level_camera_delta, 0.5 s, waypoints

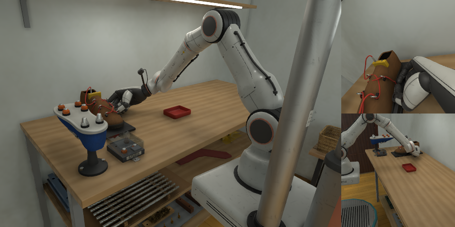R -271 414 1001, -56 59 -59, -69 7 72, 0, tips 25 55 153, 26 79 155, 9 63 95, -14 59 84, -31 57 76. Base. Camera 445, 2 37 93, 100 -4 0

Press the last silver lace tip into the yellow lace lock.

R505493505500500500501t500502501i500498501m499499511r500498510l500498509 B500500500
